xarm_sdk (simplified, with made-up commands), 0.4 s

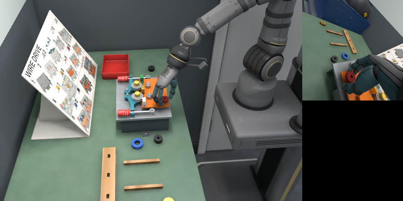R 397 71 924, -2 -1 -100, 85 53 -2, 30, tips 13 18 104, 20 61 106, 5 60 105. Base. Camera 507 832 1583, -6 -75 -66, -100 8 0
arm.set_servo_cartesian([397.2, 71.3, 924.3, -178.8, -0.4, 122.2])
arm.set_gripper_position(321)
arm.move_thumb(13.1, 17.6, 104.5)
arm.move_index(20.4, 60.7, 105.8)
arm.move_middle(4.8, 60.5, 105.0)
base.move(0.0, 0.0, 0.0)

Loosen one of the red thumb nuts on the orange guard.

arm.set_servo_cartesian([399.8, 72.3, 926.9, -180.0, 0.0, 80.8])
arm.move_thumb(12.9, 17.7, 104.5)
arm.move_index(20.4, 61.6, 105.8)
arm.move_middle(4.8, 60.6, 105.0)
base.move(-0.1, 0.0, 0.0)
